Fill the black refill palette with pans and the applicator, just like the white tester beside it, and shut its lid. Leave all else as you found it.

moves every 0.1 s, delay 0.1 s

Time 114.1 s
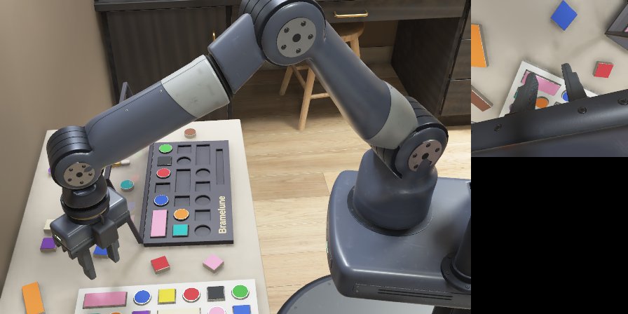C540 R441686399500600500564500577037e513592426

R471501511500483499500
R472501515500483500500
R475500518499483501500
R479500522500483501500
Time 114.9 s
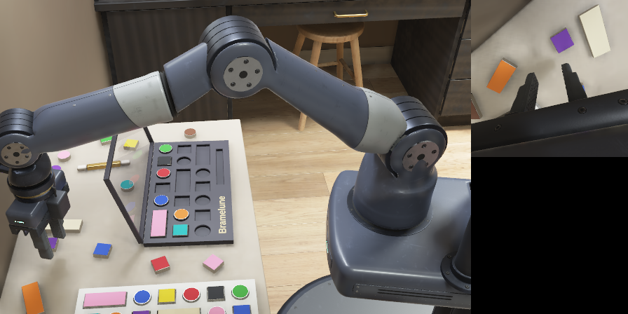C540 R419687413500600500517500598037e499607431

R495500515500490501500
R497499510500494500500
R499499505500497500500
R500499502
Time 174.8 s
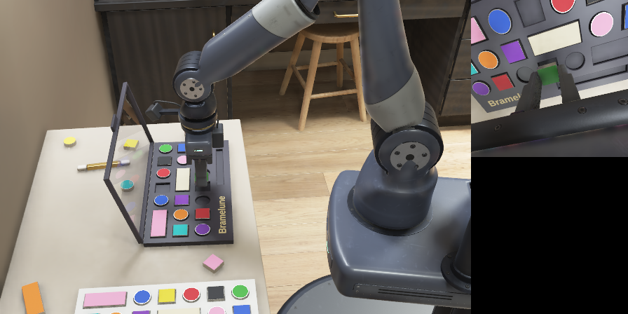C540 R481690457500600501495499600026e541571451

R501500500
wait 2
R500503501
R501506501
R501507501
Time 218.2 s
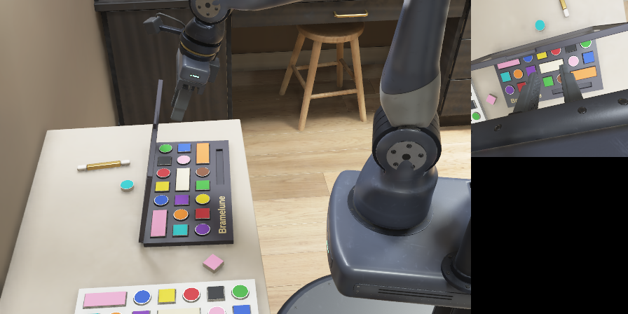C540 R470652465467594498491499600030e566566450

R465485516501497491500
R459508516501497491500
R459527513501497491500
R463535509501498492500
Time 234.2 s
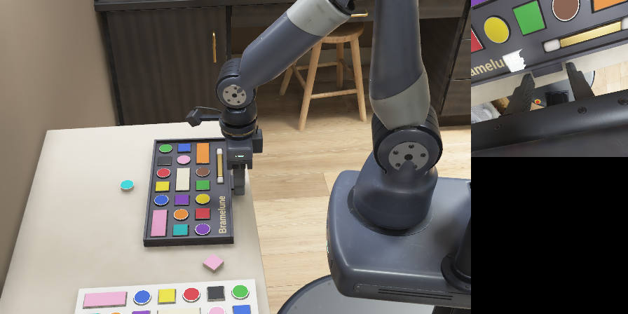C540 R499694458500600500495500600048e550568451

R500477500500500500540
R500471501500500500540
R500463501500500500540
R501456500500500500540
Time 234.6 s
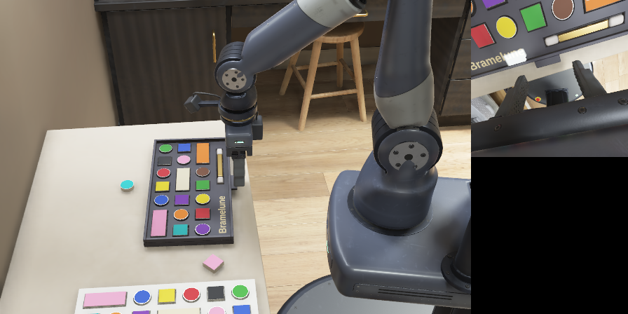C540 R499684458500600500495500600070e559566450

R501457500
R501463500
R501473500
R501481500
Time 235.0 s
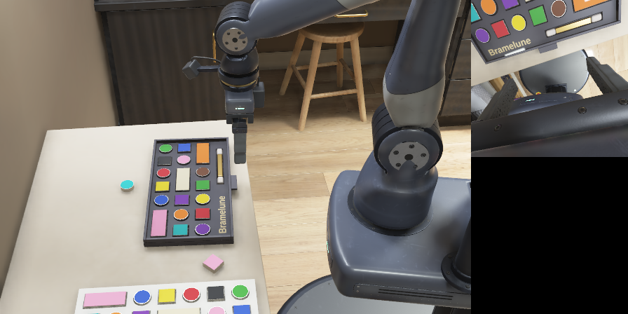C540 R499666458499600500495500600106e572565448

R500491501
R500497501
hold
R500500500
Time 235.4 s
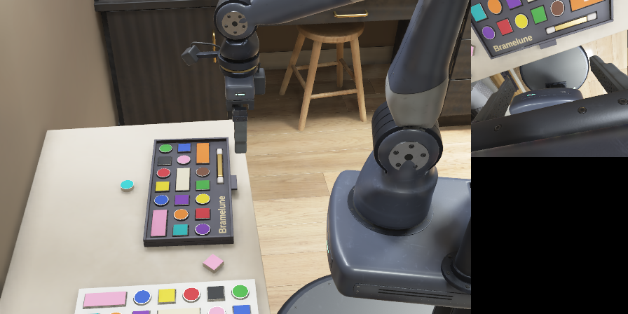C540 R499661458500600500495500600110e575565448

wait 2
R500501500
hold
R499501501
hold
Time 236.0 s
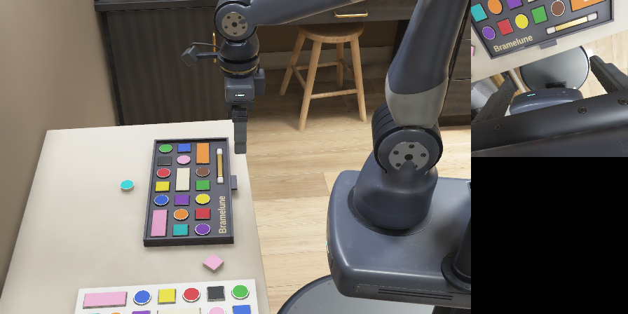C540 R499661458500600500495500600110e574565448

hold
hold
R501500500
hold
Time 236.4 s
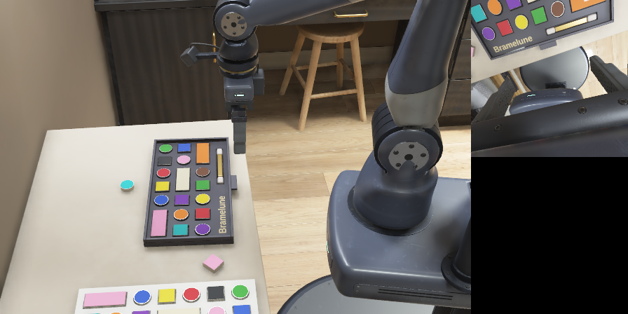C540 R499662458500600500495500600110e574565448

hold
hold
hold
hold
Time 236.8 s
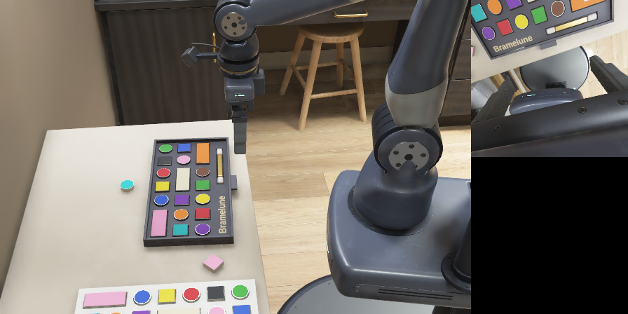C540 R499662458500600500495500600110e574565448

done
